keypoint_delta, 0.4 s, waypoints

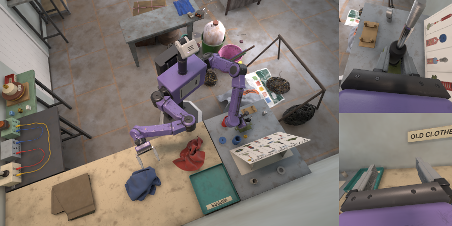R -205 1170 197, 44 10 -89, -90 -4 -44, 94. L 476 1377 526, 71 66 23, 31 0 -95, 29. Base. Camera 1488, -7 91 41, 100 8 0

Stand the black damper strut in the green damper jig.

R499500500501500501501500501 L499503500496499513505499487 B500500500
